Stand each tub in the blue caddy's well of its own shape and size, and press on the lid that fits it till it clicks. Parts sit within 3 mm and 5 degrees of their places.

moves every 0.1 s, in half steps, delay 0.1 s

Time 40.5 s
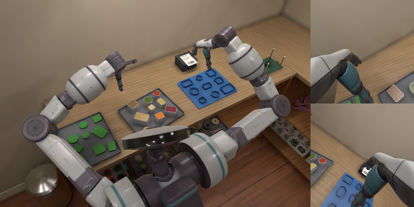C550 R560745544500600500446500584119t521486652i530630654m506630655e645758463 L436753510500600500554500416119t522514652i530370654m506370654e370727409

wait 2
Ri501500500m501500500
Ri503500500m502500500
Rm503500500
Ri502501500
hold
Ri501500500
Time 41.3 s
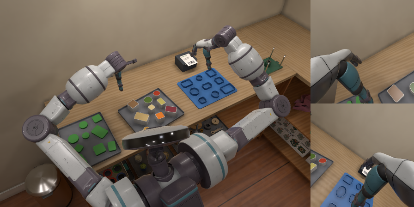C550 R560745543500600500446500584119t521486652i533630653m509630655e645758463 L436753510500600500554500416119t522514652i530370654m506370654e370727409

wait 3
Li501500500m501500500
Li503500500m502500500
Li503500500m503500500
hold
hold
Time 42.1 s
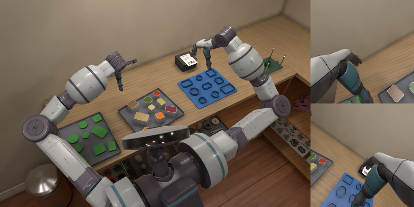C550 R560745543500600500446500584119t521486652i534630654m509630655e645758463 L436753510500600500554500416119t521514652i534371654m509370654e370727409

hold
Li501500500
hold
B500499500
B499497500
B498493500
B497489500
B496485500
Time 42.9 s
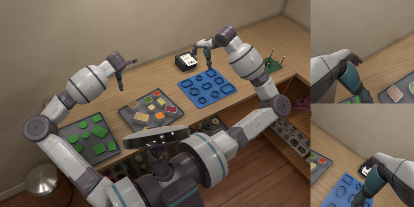C550 R561745544500600500446500584119t521486652i534630654m509630655e647757464 L438753511500600500554500416119t521514652i534371654m509370654e372727410

B495482500
B494479500
B493476500
B492473500
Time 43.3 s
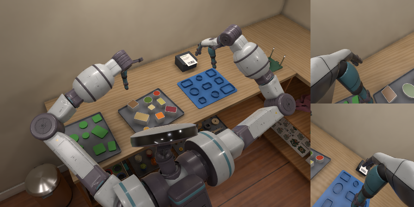C550 R569745547500600500446500584119t521486652i534630654m509630655e656758467 L446753514500600500554500416119t521514652i534371654m509370654e381727413

B491471500
B491469500
B491467500
B490465500
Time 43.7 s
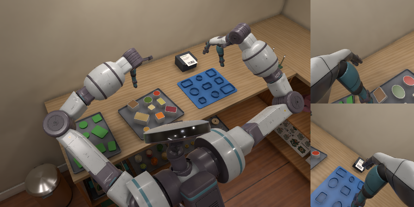C550 R582745550500600500446500584119t521486652i534630654m509630655e669758471 L459753517500600500554500416119t521514652i534371654m509370654e394727417

B489463500
B489462500
B489461500
B489460500
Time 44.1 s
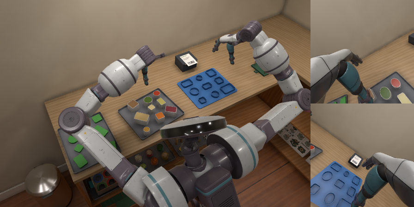C550 R598745555500600500446500584119t521486652i534630654m509630655e685758476 L475753522500600500554500416119t521514652i534371654m509370654e411727422

B489460500
B489461500
B489462500
B489462500
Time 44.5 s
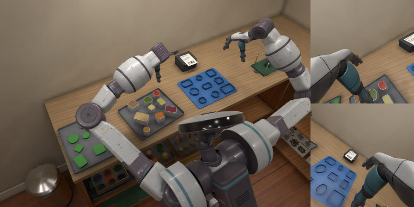C550 R615745561500600500446500584119t521486652i534630654m509630655e702758481 L492753528500600500554500416119t521514652i534371654m509370654e427727427

B489463500
B490465500
B490467500
B491469500
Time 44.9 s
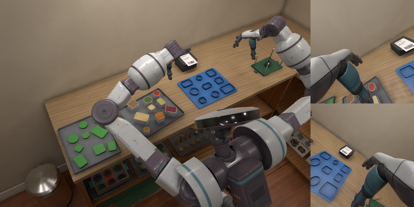C550 R629745565500600500446500584119t521486652i534630654m509630655e714758484 L506753532500600500554500416119t521514652i534371654m509370654e439727430

B492471501
B493474500
B493477500
B494480500
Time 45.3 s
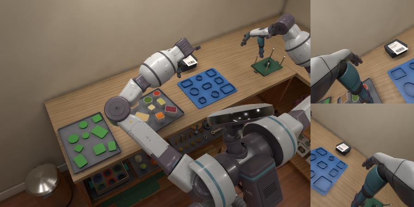C550 R643745569500600500446500584119t521486652i534630654m509630655e729758489 L520753536500600500554500416119t521514652i534371654m509370654e454727435

B495483500
B496486500
B497490500
B498494500
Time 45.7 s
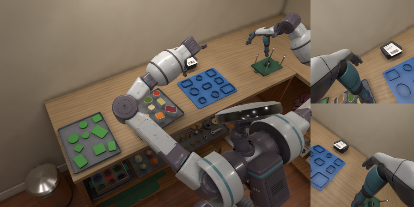C550 R650745571500600500445500584119t521486652i534630654m509630655e735758491 L526753538500600500554500416119t521514652i534371654m509370654e460726436

B499497500
hold
hold
hold
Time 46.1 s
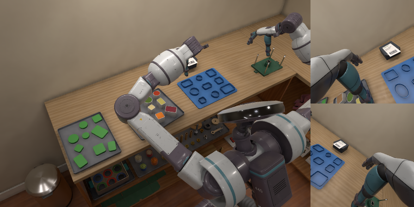C550 R651745571500600500445500584119t521486652i534630654m509630655e736758491 L527753538500600500554500416119t521514652i534371654m509370654e461726437

hold
hold
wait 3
R497502499
hold
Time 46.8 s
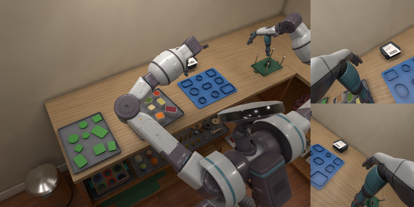C550 R650745571500600500445500584119t521486652i534630654m509630655e736758491 L527753538500600500554500416119t521514652i534371654m509370654e461727437

R496502498
R496502498
R494504499498500501500
R494504499
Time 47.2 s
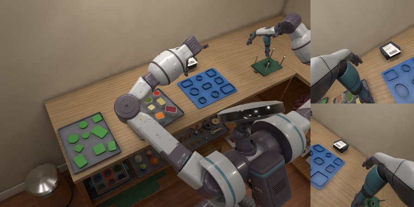C550 R649746571499600500445500584119t521486652i534630654m509630655e736757491 L527753538500600500554500416119t521514652i534371654m509370654e461727437

R493504497e498510504 Le500498500
R492504498499500503500
R491504496
R491506496
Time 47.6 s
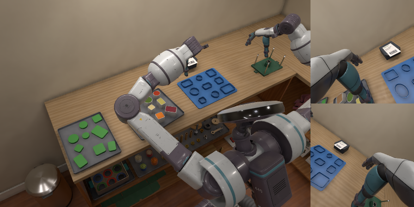C550 R648747570498600499445500584119t521486652i534630654m509630655e735759492 L527753538500600500554500416119t521514652i534371654m509370654e461726437

R489506498e498506504 Le500500500
R488506496498498501500e498508504
R488506496e496506505
R486508497e498506504
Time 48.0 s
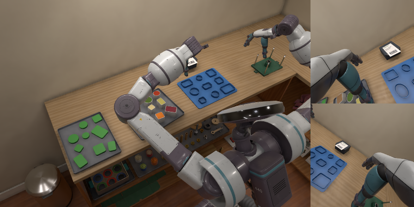C550 R645748569498600498445500583119t521486652i534630654m509630655e735760493 L527753538500600500554500416119t521514652i534371654m509370654e461726437

R485506495499500503500e496508505
R482504495e496506505
R482506495499498503500e496508505
R482504495e492508510
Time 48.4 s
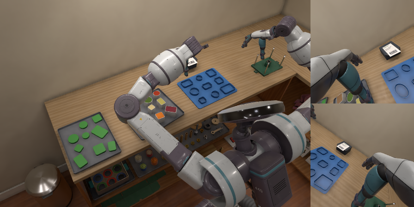C550 R642749568496600498444500583119t521486652i534630654m509630655e734761494 L527752538500600500554500416119t521514652i534371654m509370654e461726436

R481508496498498501500e494506509
R480504494e492502510
R479504492498498501500e494504509
R479504492e492502510
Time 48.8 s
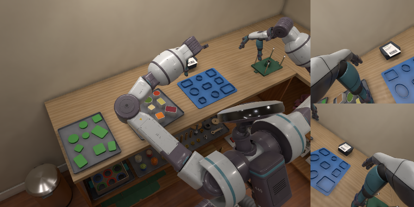C550 R638750567496600497443500582119t521486652i534630654m509630655e733761495 L527753538500600500554500416119t521514652i534371654m509370654e461726437

R477504493501498502500e490504511
R477502493501498502500e492504510
R477504493e492502510
R476502492498496501500e494500509
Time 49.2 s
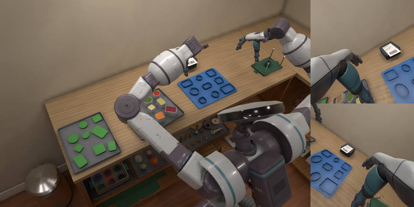C550 R633751566495600497442500582119t521486652i534630654m509630655e731762497 L527753538500600500554500416119t521514652i534371654m509370654e461726437

R474502493e494496509
R476500492e492496510
R475500490500498500500e494496509
R475502490e494496509
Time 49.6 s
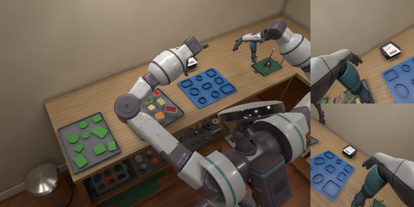C550 R627751563495600496440500580119t521486652i534630654m509630655e728761500 L527753538500600500554500416119t521514652i534371654m509370654e461726436

R476500492500496500500e494496509
R477500491e492498510
R477498491e494496509
R477500491502498499500e495494508
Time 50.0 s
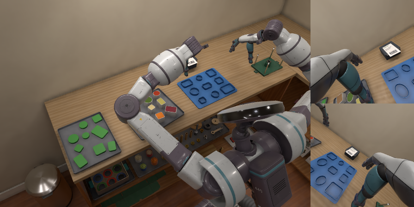C550 R622751561496600496439500579119t521486652i534630654m509630655e726761502 L527753538500600500554500416119t521514652i534371654m509370654e461726437

R477498491e496488505
R479498490500498500500e496488505
R480498491500498500500e496488505
R482500490502498499500e496492505
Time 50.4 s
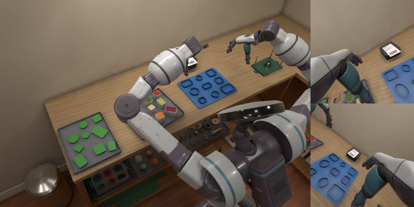C550 R617751559497600497438500578119t521486652i534630654m509630655e725758504 L527753538500600500554500416119t521514652i534371654m509370654e461726436

R483498492502498499500e495496508
R485498491e494492506
R485498491500498500500e494492506
R485496491502498499500e496488505
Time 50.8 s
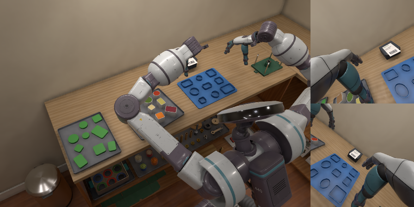C550 R613750558497600498437500577119t521486652i534630654m509630655e724757505 L527752538500600500554500416119t521514652i534371654m509370654e461726437

R487500491e498490504
R488498493e493490504
R490498495502498499500e496492505
R490498495e498492504
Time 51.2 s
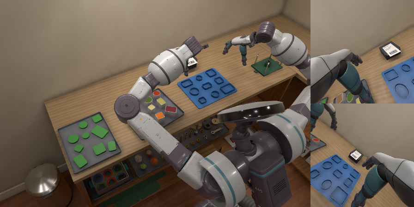C550 R611750556498600499436500577119t521486652i534630654m509630655e723755506 L527753538500600500554500416119t521514652i534371654m509370654e461726437

R491498494e497492502
R491498494e498490504
R492498495e497492502
R495498496502500499500e498494504
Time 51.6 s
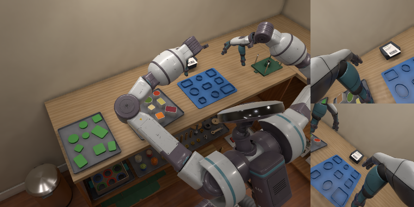C550 R609750555499600499436500577119t521486652i534630654m509630655e722753507 L527753538500600500554500416119t521514652i534371654m509370654e461726437

R496500498e497494502
R496500498e499496503
Re498496501
R499500498500498500500
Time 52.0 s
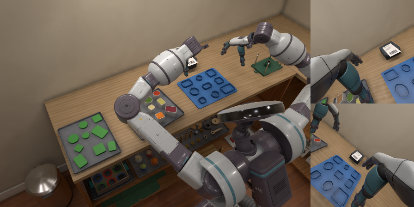C550 R608750554500600500436500577119t521486652i534630654m509630655e722752507 L527753538500600500554500416119t521514652i534371654m509370654e461726437

R499500498
hold
hold
R484502489t500501500i500496501m500499500 L485504491t500499500i500504501m500501500
R466506477t500504501i500493501m500496500 L465508479t500496501i500507501m500505500
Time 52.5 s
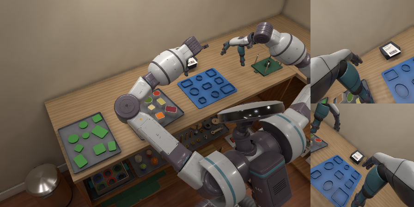C550 R608750554500600500435500576119t521486652i534629654m509630655e721752507 L527753538500600500554500416119t522514652i534371654m509370654e460727436

R444510460499498498500t500507501i500490501m500492500 L440512465t500493501i500510501m500508500
R426512447499496498500t500509501i500490500m500490500e460494537 L422516455t500491501i500510500m500510500
R415514440500496500500t500510501i500490500m500489500e449494542 L410518448t500490501i500510500m500510500
R410514436500496500500t500510500i500490500m500489500e440492548 L407520443t500490500i500510500m500510500
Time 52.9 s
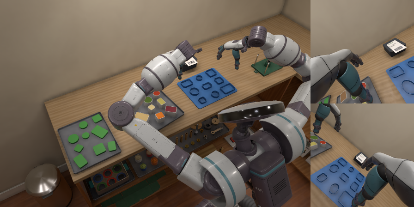C550 R595752545500600500434500575103t522495653i534616655m509621654e713751515 L514756530500600500554500416102t522505653i534384655m509380654e450732423

R409516435500494500500t500511500i500490500m500489500 L407520443t500489500i500510500m500511500e448520410
R410516436t500510500i500490500m500490500 L407522443t500490500i500510500m500511500
R410516436500496500500t500510500i500490500m500490500 L405520444t499490500i500510500m500511500
R410518436500494500500t500510500i500489500m500489500 L405522444t500490500i500511500m500511500e460526407
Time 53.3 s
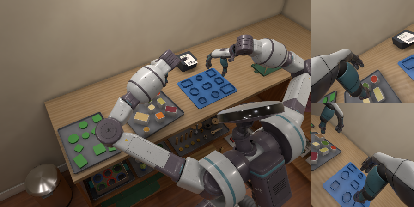C550 R576755531500600500432500573076t522508653i534603655m509607654e696750526 L494760518500600500554500416076t522492654i534397655m509394654e439738403

R410518436t500510500i500489500m500489500 L404522442t500490500i500505500m500511500
R410518434498496501500t500509500i500495500m500489500 L406522441t500491500i500505500m500505500
R410518434498494501500t500509500i500495500m500495500e397488535 L407524443t500492500i500504500m500505500
R410520436t500508500m500495500e396484531 L405522444t500497500
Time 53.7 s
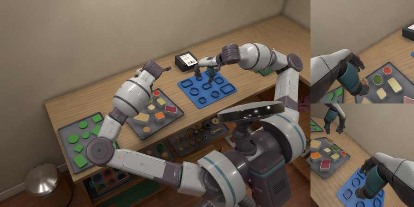C550 R556759517500600500429500571052t522520654i534593655m509593655e674748534 L473765505500600500554500416054t521480654i534405655m509405654e433744383

R410518436500496500500t500505499i500494499m500496499 L405524444t500502500i500501500m501500500
R410520436500494500500t500499500i500499500m500499500 L407524443t500495499i500503499m500503499e491520411
R410520436t500501500m500499500 L405526444t500499500i500501500m500501500e495520413
R413522437500496500500t500509498i500496499m500496499 L405524444500498500500t500497500i500501500m500502500e498518416
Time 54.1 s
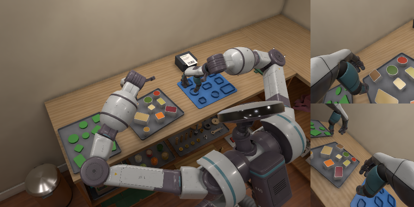C550 R537763503500600500427500568043t522525653i534588655m509590654e649746539 L453770493500600500554500416047t522476653i534409654m509408654e430748363

R411522435500496500500t500501500i500501500m500499500 L407526443t500501500i500499500e502518421
R411524435500496500500t500499500i500501500 L407528443e504520424
R410524436501494502500e389498493 L407530443e507520429
R411524438e394496487 L408528445e508514431
